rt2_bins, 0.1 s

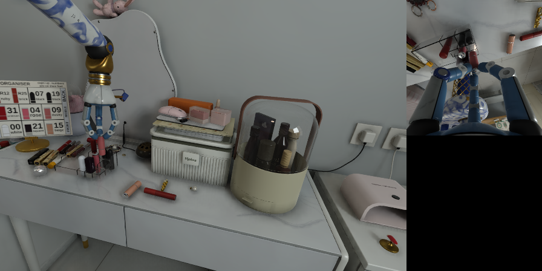R 511 124 145, -14 -15 -98, -20 -97 17, 15, tips 0 -14 147, 14 9 147, -14 8 147. Base. Camera 330 -518 419, 64 66 -39, 74 -67 9

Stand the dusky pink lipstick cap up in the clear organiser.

0 128 128 125 128 128 128 254 128 128 128 128 128 128 128 128 128 128 128 128
